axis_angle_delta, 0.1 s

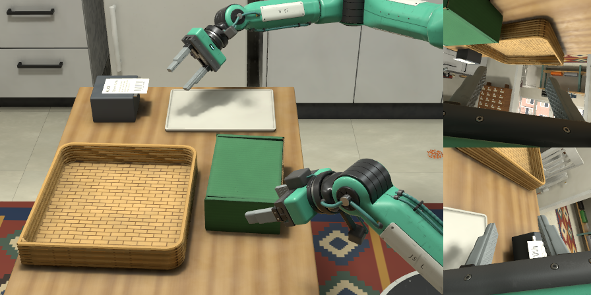R 783 -272 127, 62 65 -43, 57 0 82, 55. L 600 322 202, 65 -51 -57, 62 78 0, 80. Base. Camera 674 1293 999, 0 -82 -57, -100 0 -1

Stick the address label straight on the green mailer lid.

right position: 2.6 -4.0 -0.8; rotation: 0.07 -0.98 0.17 5.8; gripper: 5.3
left position: 0.0 0.0 0.0
base: 0.0 0.0 0.0
